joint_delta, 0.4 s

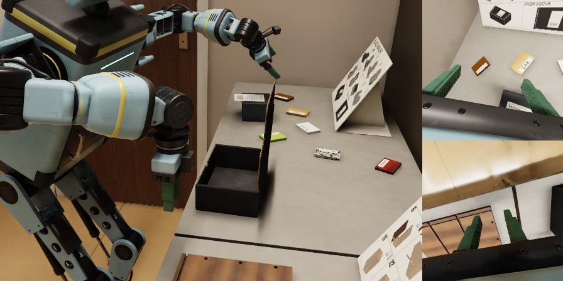R joints 143 57 -123 121 -81 75 -128, 428 -279 144, -1 0 -100, -11 99 0, 40. L joints 125 93 -101 111 -138 78 36, 456 647 197, 40 61 -68, 33 -79 -52, 108. Torso joints 417. Base. Camera 762 -1033 669, -28 86 -43, 95 32 1

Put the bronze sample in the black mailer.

R500499500500500500500500 L432456467289564391770500 B500500500
